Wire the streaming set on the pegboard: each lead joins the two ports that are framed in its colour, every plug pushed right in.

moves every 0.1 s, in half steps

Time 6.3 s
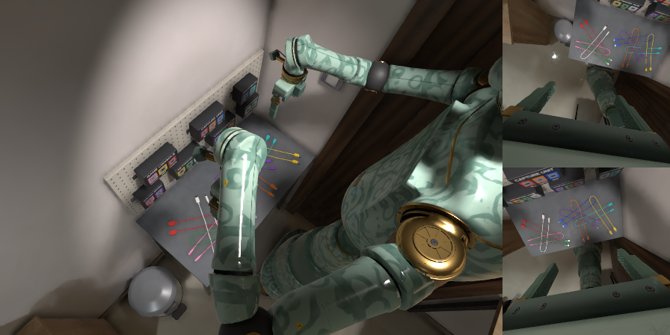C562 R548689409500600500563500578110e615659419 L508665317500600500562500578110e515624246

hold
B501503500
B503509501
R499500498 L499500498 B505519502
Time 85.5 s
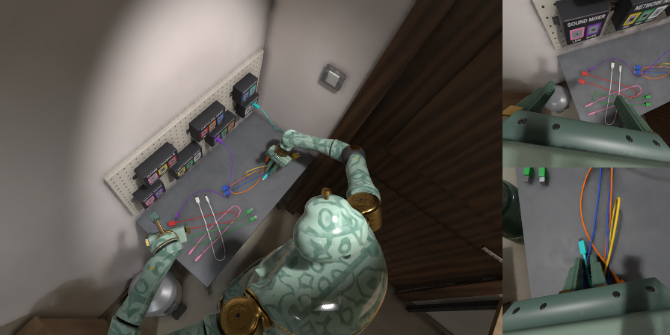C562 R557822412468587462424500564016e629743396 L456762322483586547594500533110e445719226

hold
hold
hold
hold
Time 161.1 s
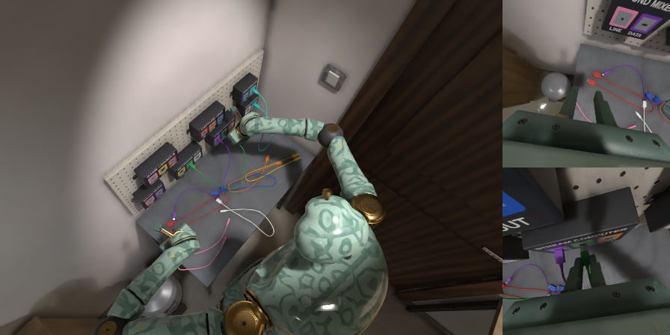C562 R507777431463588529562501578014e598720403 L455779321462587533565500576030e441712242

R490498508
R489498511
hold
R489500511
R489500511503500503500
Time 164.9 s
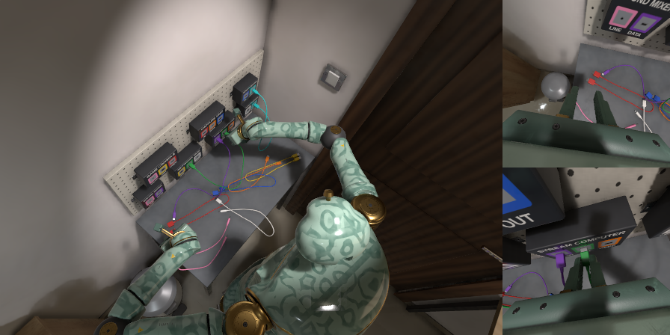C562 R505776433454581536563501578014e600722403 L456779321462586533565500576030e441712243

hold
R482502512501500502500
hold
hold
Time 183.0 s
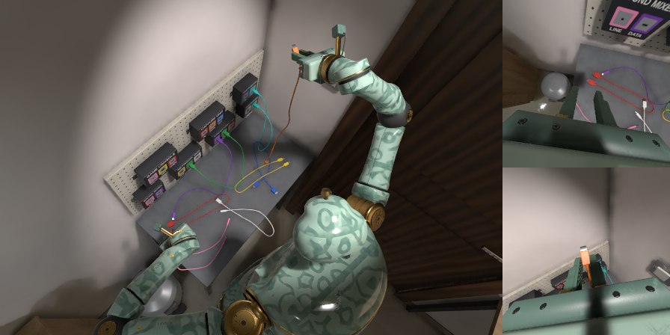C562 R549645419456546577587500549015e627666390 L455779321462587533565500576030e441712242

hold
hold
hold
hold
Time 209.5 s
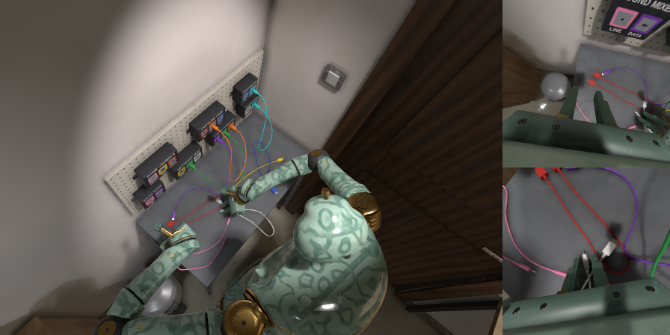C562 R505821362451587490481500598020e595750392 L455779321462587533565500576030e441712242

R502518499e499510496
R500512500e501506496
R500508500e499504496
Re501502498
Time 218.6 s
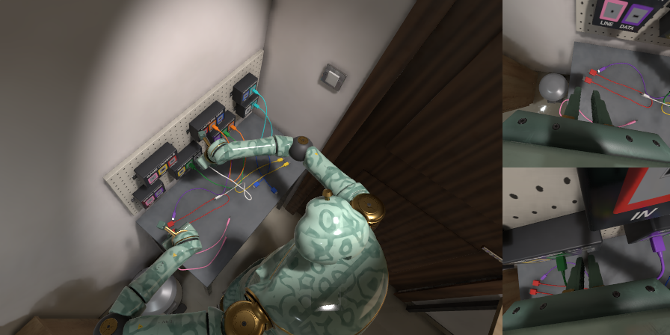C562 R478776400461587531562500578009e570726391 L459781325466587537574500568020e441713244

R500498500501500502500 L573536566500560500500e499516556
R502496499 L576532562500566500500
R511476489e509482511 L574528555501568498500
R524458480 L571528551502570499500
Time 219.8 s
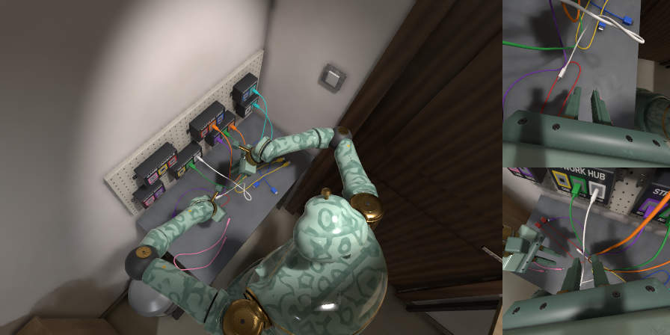C562 R514771388450587501501499600020e609725404 L503805361536587534569500428020e450719286

R568556518498456499500 L525552567502550501500
R552548521500474500500 L494554567502534499500
R528528512500488500500 L466538557
L451520545502504501500
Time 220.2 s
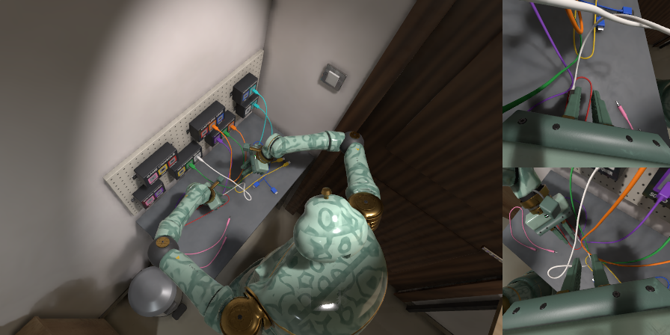C562 R523779391451587492484500599020e622729402 L500814375543586526553500415020e460733297

L462508525
hold
hold
hold
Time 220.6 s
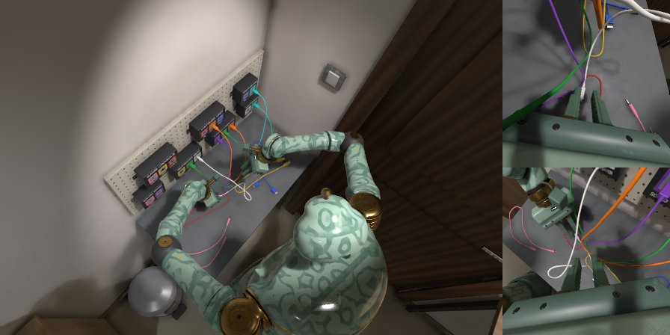C562 R523779391451587492484500599020e622729402 L497815377543586527552500415020e462736298

hold
hold
L491504502500498500500
L485510502
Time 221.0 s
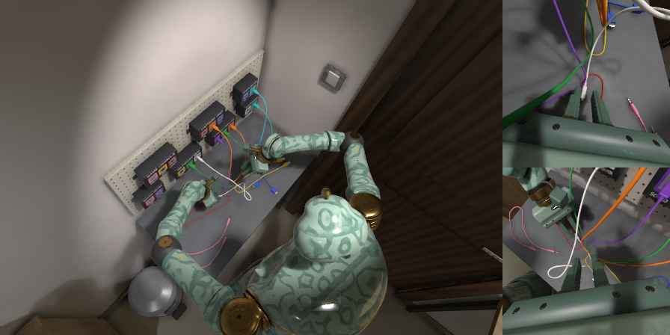C562 R523779391451587492484500599020e622729402 L496816377542586527553500415020e462736298

L489520501500498500500
L496524499
L501524498
L500518500
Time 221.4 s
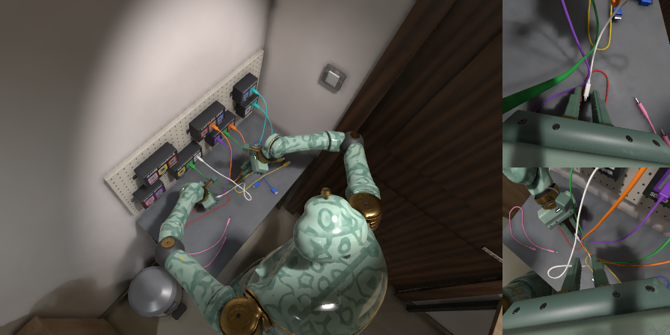C562 R523779391451587492484500599020e622729402 L495821377542586527554500416020e464739298

L500512500
L500508500
hold
hold
L501498498500500500480
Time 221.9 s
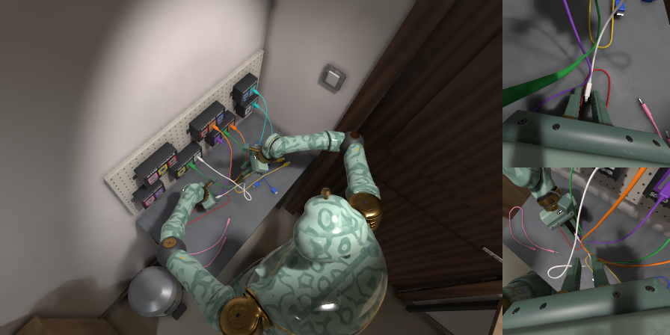C562 R523779391451587492484500599020e622729402 L495822377542586527554500416020e465741298

hold
hold
hold
hold
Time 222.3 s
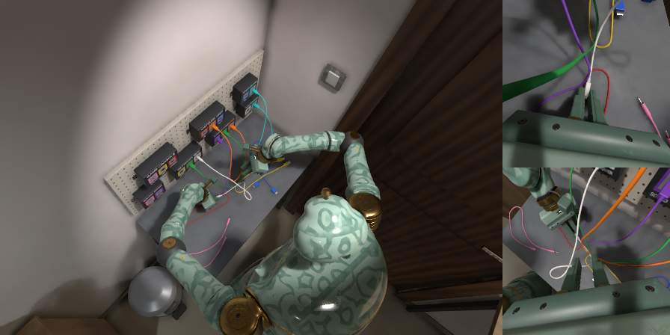C562 R523779391451587492484500599020e622729402 L495822377542586527554500416008e465741298

hold
hold
hold
hold
L498484479500498500500
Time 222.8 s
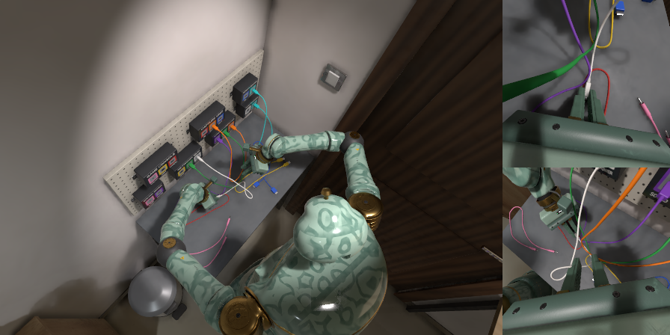C562 R523779391451587492484500599020e622729402 L495822377542586527554500416008e465741298

L495470457500492500500e454462465
L493470442500482500500
L494478432498474499500
L495486428498470499500
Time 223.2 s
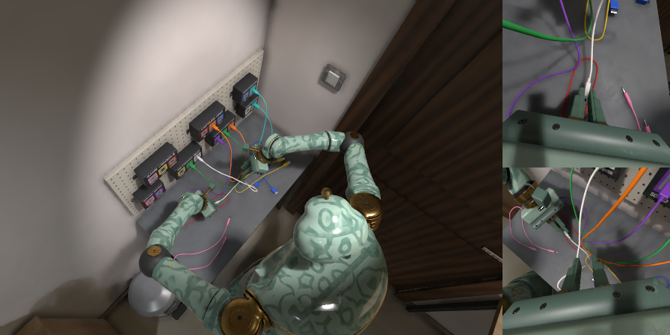C562 R523779391451587492484500599020e622729402 L493817366538587532564501423008e454732288

L493492428498470499500
L489500427499472498500
L485508427501474498500
L481516433500478500500
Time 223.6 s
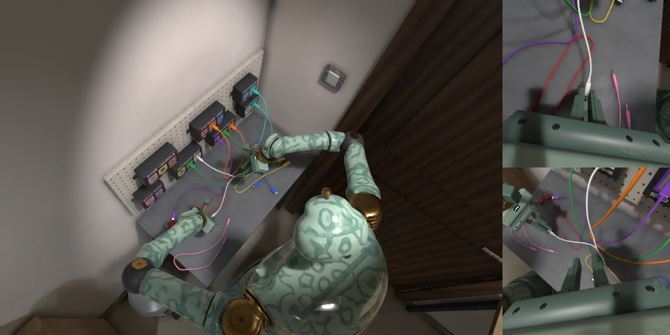C562 R523779391451587492484500599020e622729402 L491816350531586540579500439008e447725277

L479522438500480500500
L482522452500484500500
L485522463500490500500
L491514479
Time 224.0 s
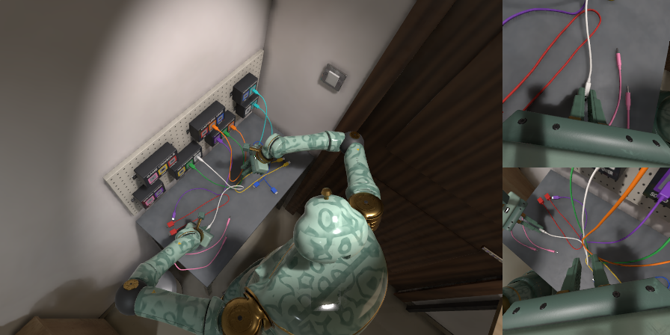C562 R523779391451587492484500599020e622729402 L487821339526586543585500448008e445730264

L498506493500498500532
hold
hold
hold
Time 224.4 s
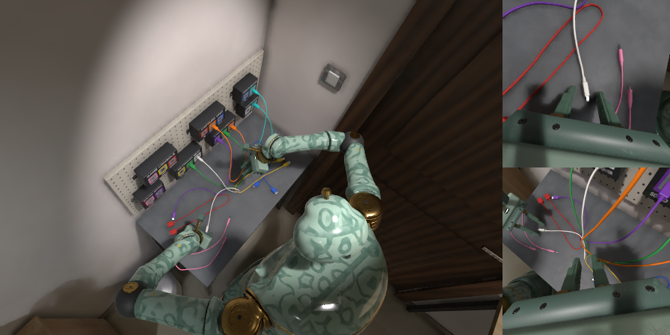C562 R523779391451587492484500599020e622729402 L486822338525586544586500449040e445731263

L500496500
L500480500
L499462498
L496456491
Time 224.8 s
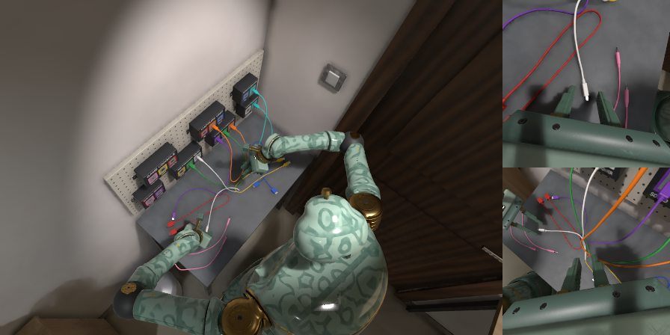C562 R523779391451587492484500599020e622729402 L486818338525586544586500449040e444728262

L492458483
L495474488
hold
hold
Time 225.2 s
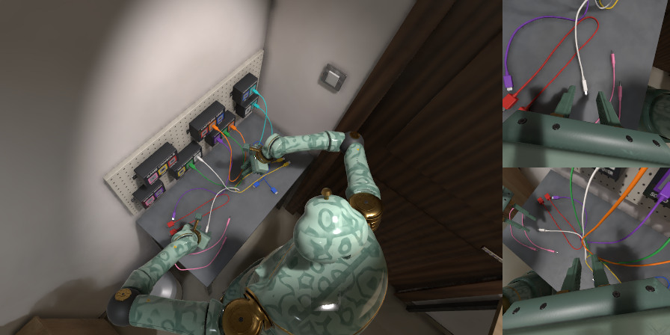C562 R523779391451587492484500599020e622729402 L485812336525586544586500449040e442724259

hold
hold
L501498498
hold
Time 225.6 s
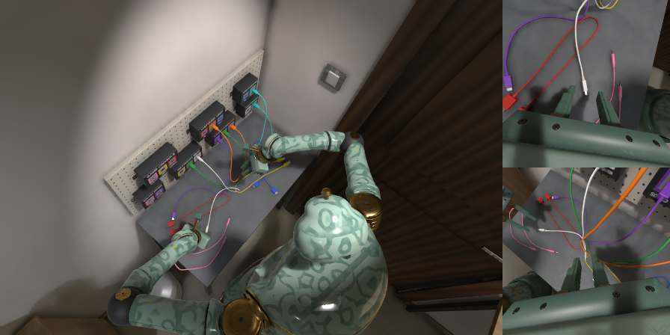C562 R523779391451587492484500599020e622729402 L485812336525586544586500449040e442724259

hold
hold
hold
hold
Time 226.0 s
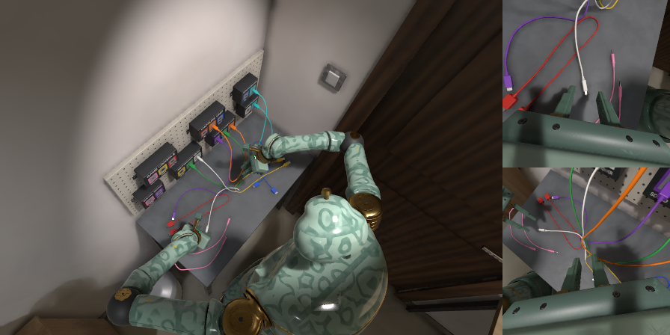C562 R523779391451587492484500599020e622729402 L485812336525586544586500449040e442724259

hold
L503508513498480499500
L506516524498460499460
L507518529499454502500
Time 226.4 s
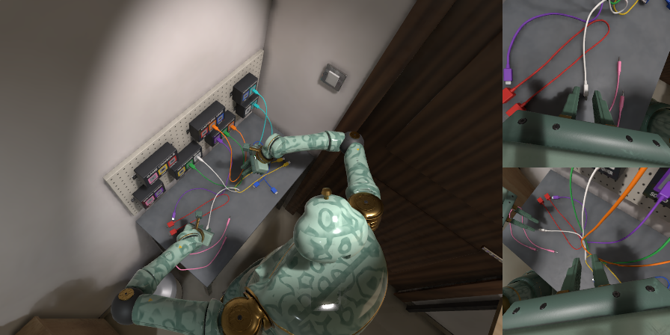C562 R523779391451587492484500599020e622729402 L486815339517587547594499467009e444729260

L507516529501456502500
L504518518502472501500
L503518505
L500516500
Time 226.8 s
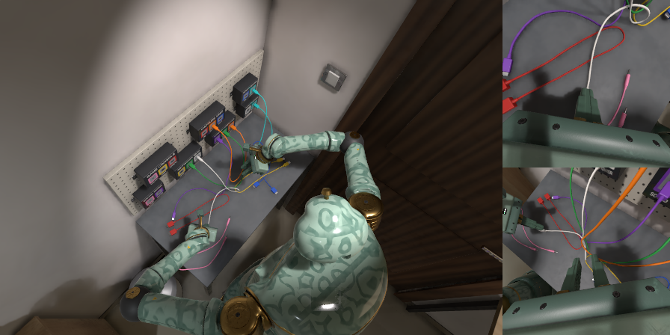C562 R523779391451587492484500599020e622729402 L486819342509587549599500483000e446737261

L501516498
L496508501
L489504501
L485504502
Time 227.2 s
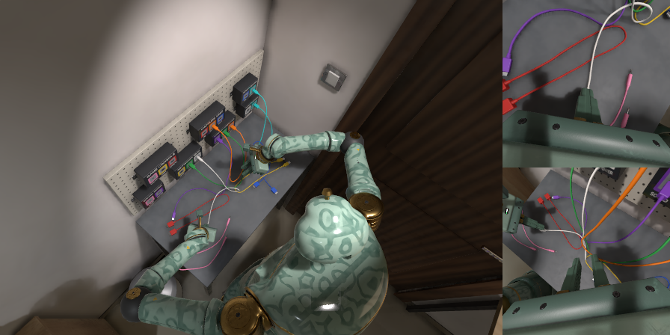C562 R523779391451587492484500599020e622729402 L485819343509586550598500483000e447738261

L483506502
L483510502
L483514502
L487520501e500500508
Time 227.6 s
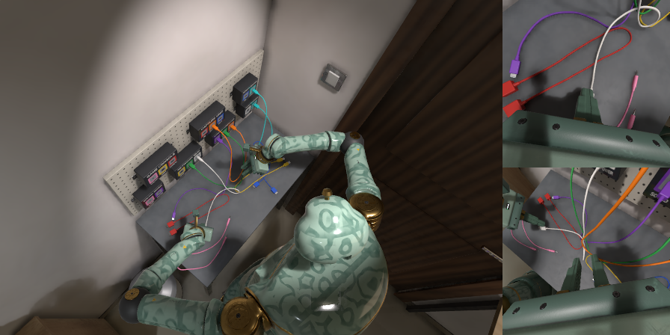C562 R523779391451587492484500599020e622729402 L481820343509586550598500483000e446737261

L494522500
L497512503
L498506501
L498502501
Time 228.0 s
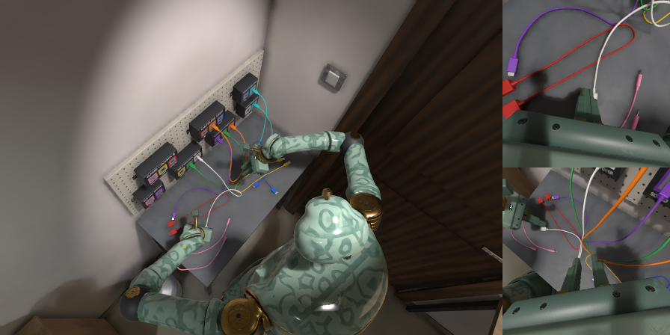C562 R523779391451587492484500599020e622729402 L482821343509586549598500482000e446737262

L498494501500500500530
L498482501
L501470496
L505456481
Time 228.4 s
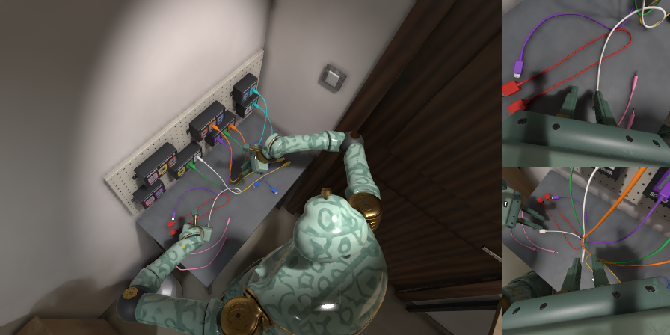C562 R523779391451587492484500599020e622729402 L481817342509586549598500483030e445735261

L508450469
L507466475
hold
hold
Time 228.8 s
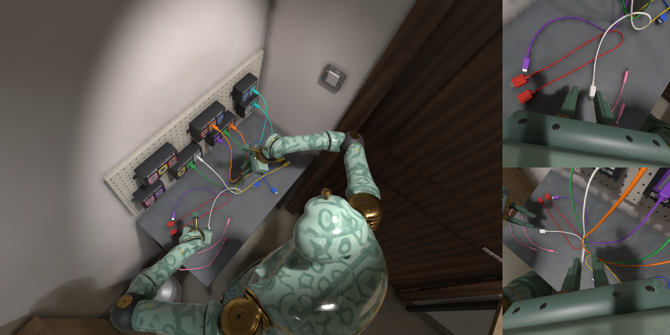C562 R523779391451587492484500599020e622729402 L482811338509586550598500483030e444731256

hold
hold
hold
hold
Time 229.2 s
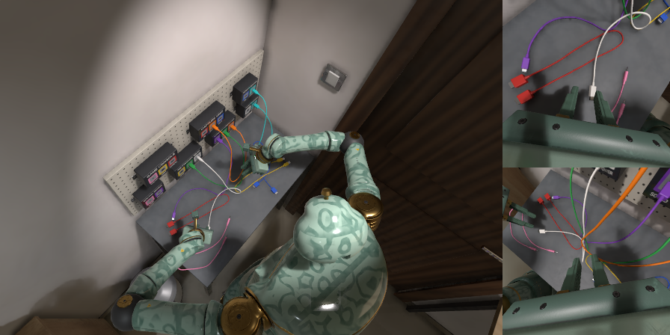C562 R523779391451587492484500599020e622729402 L482811338509586550598500483030e444731256

hold
hold
hold
hold
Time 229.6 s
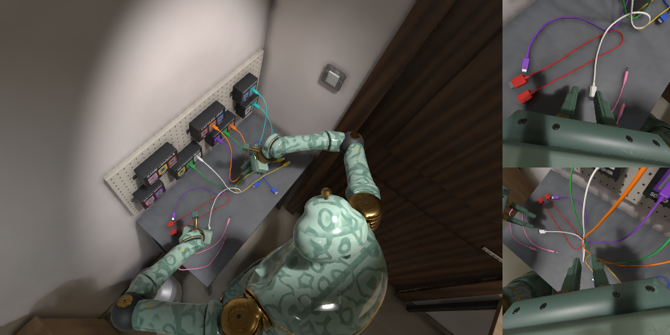C562 R523779391451587492484500599020e622729402 L482811338509586550598500483030e444731256

hold
hold
hold
hold
R508510463500486500510 L500466494
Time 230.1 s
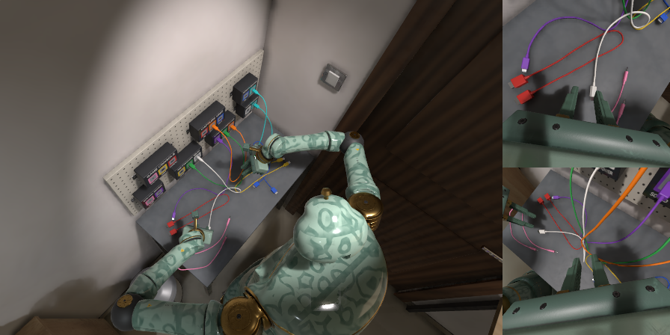C562 R523779391451587492484500599020e622729402 L482811338509586550598500483030e444731256

R512520425500472500500 L498432485499502502500
R510526401500460500500 L493416471499510502500
R503532391500450500500 L490412460500518500500
R493536390500444500500 L488418453500520500500
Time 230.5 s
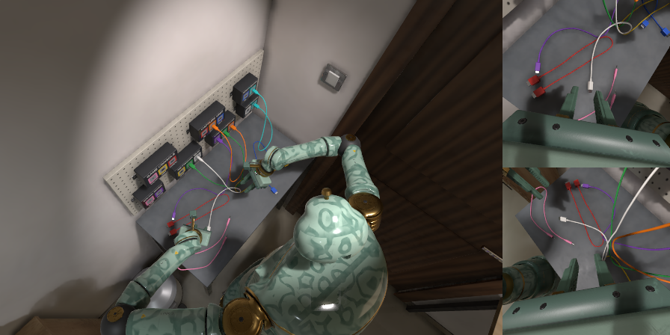C562 R525784374454587481461500592030e619734401 L482797334511586549597500478030e441720247

R486538392500440500500 L488426451498520499500
R475540400500440500500 L490440454499516498500e507460438
R465542408500440500500 L490452462501510498500e509470444
R452544417500440500500 L494472478500504500500
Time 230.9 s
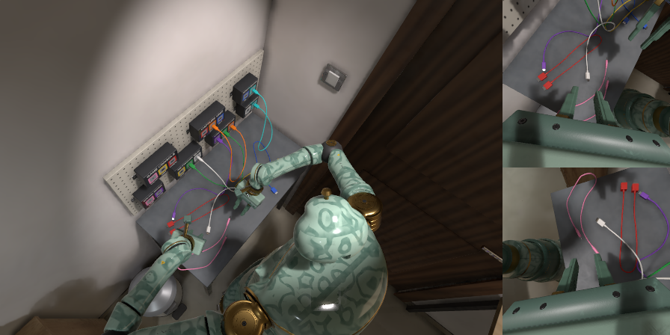C562 R520793351467587462424500566030e602742398 L479781324517586547594500466030e442711233

R441546428500440500500
R431550442500444500500 L500498500
R421552456500450500500
R421552478499460502500
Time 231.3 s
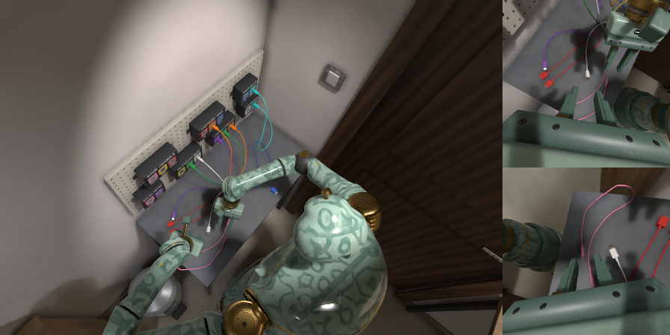C562 R504805336490587451403501522030e577748386 L478779322518587547594500465030e443711232

R426550498501470502500
R437540518501486502500
R450528532
R472514526
